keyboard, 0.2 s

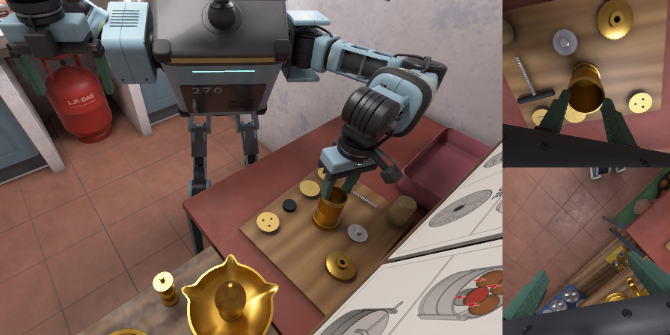R -313 304 469, 0 100 0, 99 0 11, 110. L 212 493 393, -1 100 -1, -94 -1 -33, 45. Base. Camera 628, 3 74 68, 100 -5 0

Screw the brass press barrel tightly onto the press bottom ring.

L> f7
